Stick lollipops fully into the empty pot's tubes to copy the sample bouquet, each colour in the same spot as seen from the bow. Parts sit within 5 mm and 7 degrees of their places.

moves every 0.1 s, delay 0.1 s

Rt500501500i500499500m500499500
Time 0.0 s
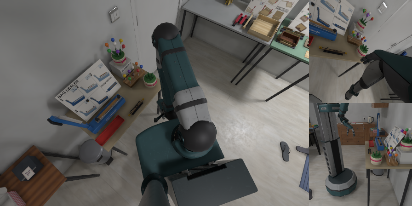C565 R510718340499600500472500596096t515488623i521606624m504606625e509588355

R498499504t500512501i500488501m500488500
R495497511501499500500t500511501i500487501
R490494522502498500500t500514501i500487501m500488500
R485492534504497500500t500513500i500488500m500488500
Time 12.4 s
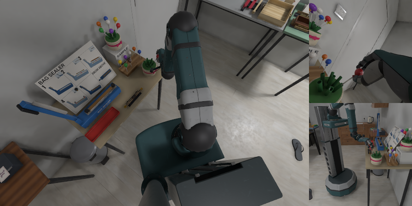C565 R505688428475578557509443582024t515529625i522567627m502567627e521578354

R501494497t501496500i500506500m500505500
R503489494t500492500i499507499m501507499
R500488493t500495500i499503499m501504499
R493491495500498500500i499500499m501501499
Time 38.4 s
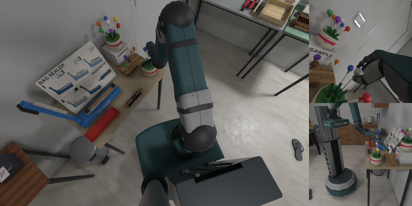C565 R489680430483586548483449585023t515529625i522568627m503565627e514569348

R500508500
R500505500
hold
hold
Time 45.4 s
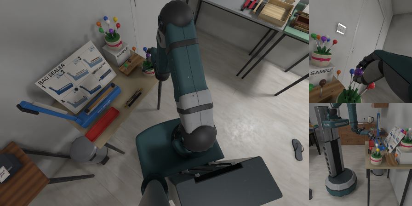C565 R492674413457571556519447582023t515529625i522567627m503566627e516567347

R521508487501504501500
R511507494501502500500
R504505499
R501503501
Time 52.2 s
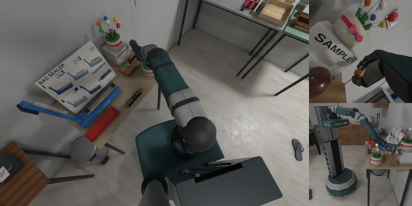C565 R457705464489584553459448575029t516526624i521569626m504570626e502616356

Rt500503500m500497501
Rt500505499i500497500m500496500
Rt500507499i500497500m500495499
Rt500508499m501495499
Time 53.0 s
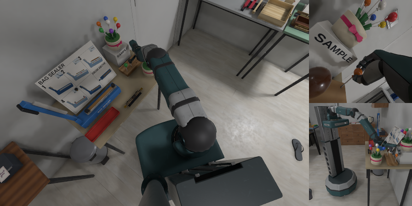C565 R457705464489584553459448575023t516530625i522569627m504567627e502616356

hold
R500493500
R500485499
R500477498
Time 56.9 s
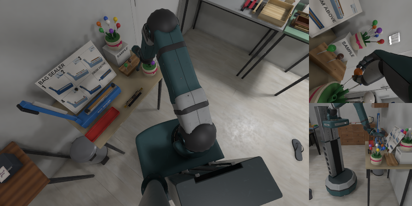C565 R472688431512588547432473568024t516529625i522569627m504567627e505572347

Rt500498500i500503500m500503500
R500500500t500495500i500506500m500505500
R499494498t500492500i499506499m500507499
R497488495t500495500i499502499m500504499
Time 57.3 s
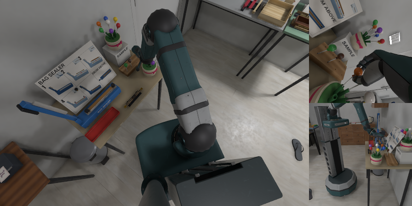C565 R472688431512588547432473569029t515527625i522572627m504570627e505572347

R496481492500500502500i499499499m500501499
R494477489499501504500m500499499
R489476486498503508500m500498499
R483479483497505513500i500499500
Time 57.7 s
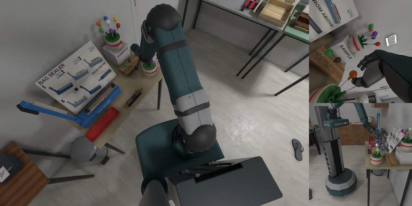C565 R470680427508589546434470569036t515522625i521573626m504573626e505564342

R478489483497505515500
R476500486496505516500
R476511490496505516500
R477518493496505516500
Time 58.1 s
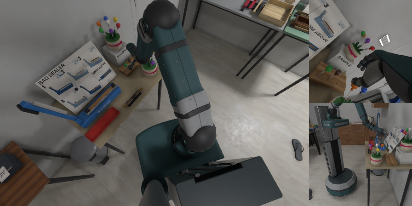C565 R461676420492591541447461576035t515522625i521572626m504572625e502563340

R479525496496505515500
R480529499496505515500
R484530502497504512500
R489526503497503509500
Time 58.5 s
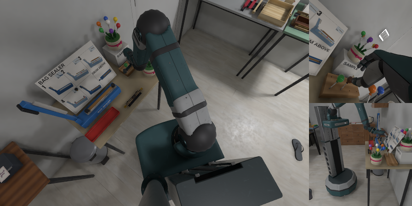C565 R451687419476590537462456582035t515522625i521572626m504572625e496575345

R493519503498502505500
R496512503
R498506502500500501500
R499502501
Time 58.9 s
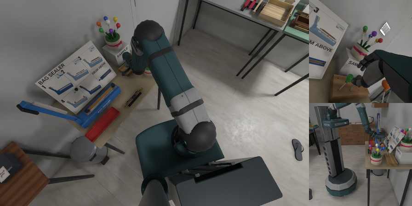C565 R449694420471589535467456583035t515522625i521572626m504572625e495581347

hold
hold
hold
R500505501
R498509503
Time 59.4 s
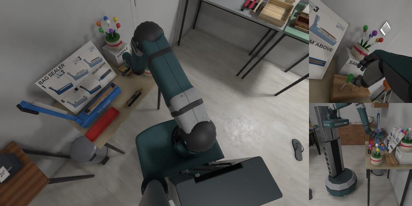C565 R448695420471589535467456583035t515522625i521572626m504572625e495581347

R497514504
R495517505
R496518504
R497515503
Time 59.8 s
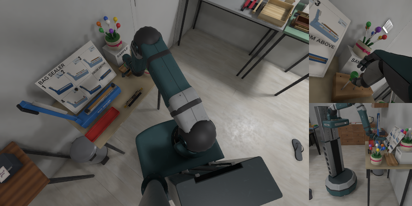C565 R447701422471589535467456583035t515522625i521572626m504572625e493587348

R498511502
R499507501
hold
R500501500
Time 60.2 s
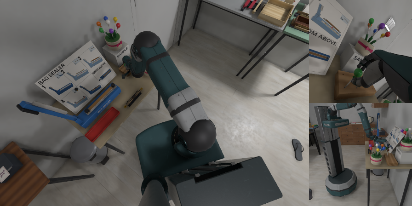C565 R446705423470589535467456583035t515522625i521572626m504572625e493592349

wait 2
Rt501508500i500495500m500496500
Ri501497501m500497501
Ri501497501m500497501
Ri500497501m500497501
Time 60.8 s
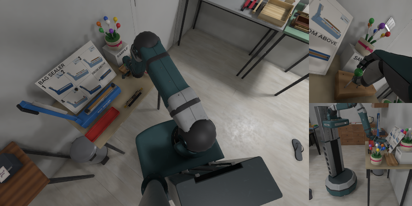C565 R446705423470589535467456583026t516528625i522569626m504569626e493592349

Rt500502500i500495500m500496500
Rt500502499i499494499m500496500
Rt499502499i499493498m500495499
hold
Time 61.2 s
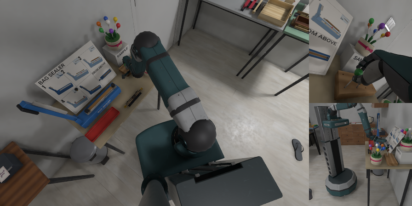C565 R446705423470589535467456583024t516528625i522566627m504567627e493592349

Rt499505499m500496500
Rt500508499m500497500
Rt500510498
hold
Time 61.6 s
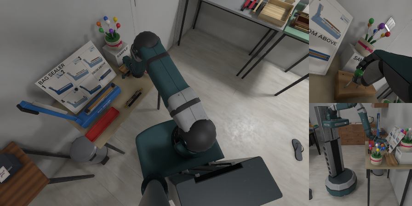C565 R446705423470589535467456583023t515527625i521565626m504565627e493592349

R500499500
R500493500
R500485500501500500500
R501475500
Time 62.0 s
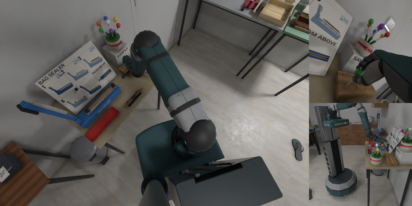C565 R446702423470589536467455583023t515528625i521565626m504565627e493589349

R503467500502499498500
R509460497506498495500
R517457493511496493500
R526461489514496491500
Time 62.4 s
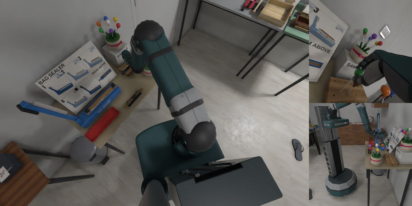C565 R450687422474587543462450578023t515528625i521565626m504565628e496576345

R532469486514497489500
R538479483514498489500
R542487481514500489500
R539494482511501491500
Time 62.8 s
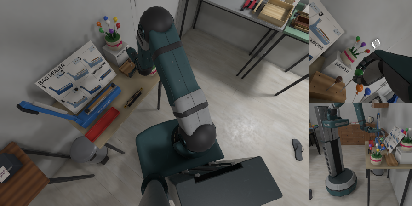C565 R465676416486579559451442566023t515528625i521565626m504565628e502567343

R533499485508502493500
R523503491505501496500
R513506496502501498500
R506505499
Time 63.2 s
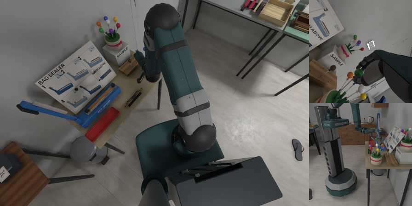C565 R475677411492575566449441562023t515528625i521565626m504565628e505567344

R503503500
R502501500500500500500
R501501501
hold
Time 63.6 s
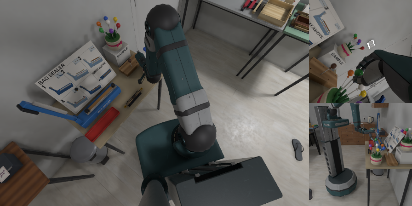C565 R476677411492575566449441562023t515528625i521565626m504565628e505567344

R500500500
hold
hold
R499501501500499496500
R499503502500498493500
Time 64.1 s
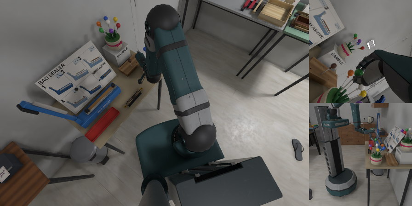C565 R476678412493575566448441562023t515528625i521565626m504565628e505567344

R500505503
R501506503500500498500
R502508503
R503510504500501500500
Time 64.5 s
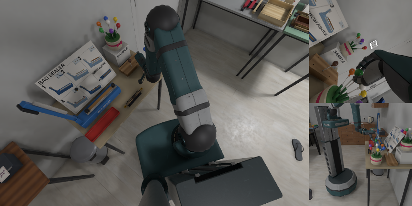C565 R476680413496575565444444561023t515528625i521565626m504565628e505569345

R504512505
R504514505500501501500
R503513505501501501500
R503511504
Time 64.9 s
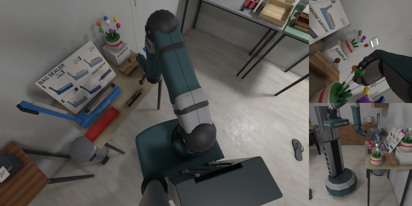C565 R478686415497575566445443562023t515528625i521565626m504565628e505574348

R502508503
R502505502500500500500
hold
hold
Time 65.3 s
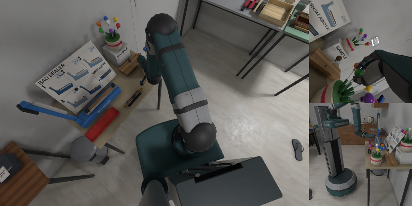C565 R479688416497575566446443562022t515528625i521565626m504566628e505577350

R500500500
hold
Rt499502499i500497499m500497499
Rt500501500i500499500m500499500
Rt500499500i500501500m500501500
Rt500498500i500504500m500504500
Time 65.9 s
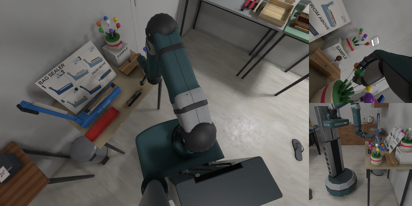C565 R478688416497575566446443562024t515527625i521566626m503566628e505577349

Rt500496500i500505500m500506500
Rt500484499i500516499m500515498
Rt500475499i500524499m501520498
Rt501469499i500531499m501527499
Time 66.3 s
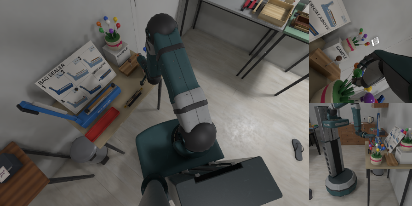C565 R478688416497575566446443562053t515513625i521581626m504580626e505577349

Rt501475499m501524500
Rt500485498m500518499
Ri500505499
hold
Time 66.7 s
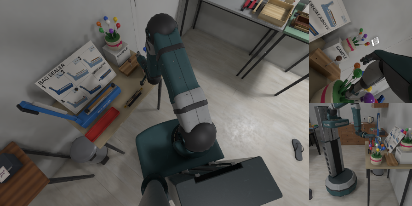C565 R478688416497575566446443562096t515489623i521603625m504604626e505577349

hold
hold
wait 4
R500499499
R500495496
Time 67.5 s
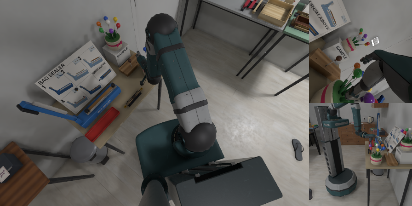C565 R478688416497575566446443562096t515488623i521604625m504606625e505577349

R500490493
R502484490
R506479490499501501500
R516474496496504503500
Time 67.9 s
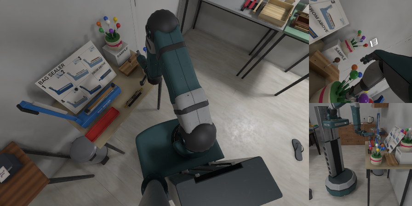C565 R479682412497575566446443562096t515488623i521604625m504606625e506570346

R525471502493507505500
R531469504491510507500
R533468503490511508500
R533467503490511509500
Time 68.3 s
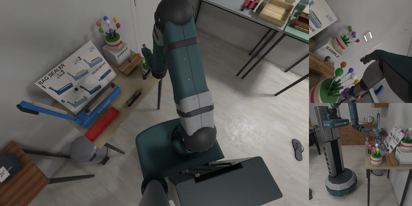C565 R491670413497582557460447575096t515488623i521604625m504606625e514556339

R533468502491511508500
R530473502493510506500
R525479502495508505500
R518486502497505503500
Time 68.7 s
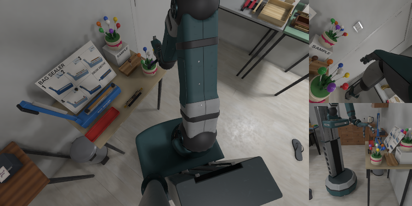C565 R501659413496587549475452584096t515488623i521604625m504606625e521547332

R512491502498503501500
R506496502
R503498502500501500500
hold
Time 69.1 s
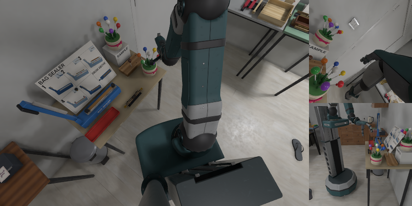C565 R505656414496588547479453586096t515488623i521604625m504606625e524543328

hold
hold
hold
hold
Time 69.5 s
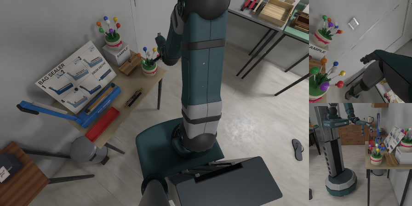C565 R506656414496588547479453586096t515488623i521604625m504606625e524543328

hold
hold
hold
hold
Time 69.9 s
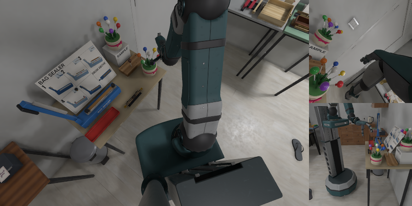C565 R506656414496588547479453586096t515488623i521604625m504606625e524543328

hold
hold
hold
hold
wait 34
done
